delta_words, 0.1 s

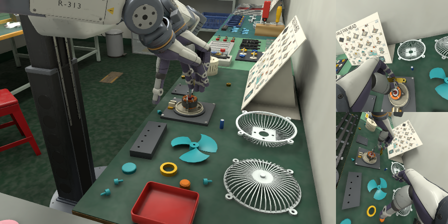R 18 266 586, 0 100 -1, 74 0 67, 96, tips 15 -12 123, 21 106 124, 4 106 125, -13 107 122, -28 104 102. L 93 310 810, 1 98 -22, -99 -2 -17, 4, tips 16 -33 125, 16 -59 126, 7 -44 65, -10 -42 58, -21 -41 53. Base. Camera 459, 0 48 88, 100 0 0

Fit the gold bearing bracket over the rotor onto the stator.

R right 0 tipaway 0 L left 16 up 5 away 25 tipright 1 close 4t501490497i502511496m500500499r500499499l500500499 B500500500
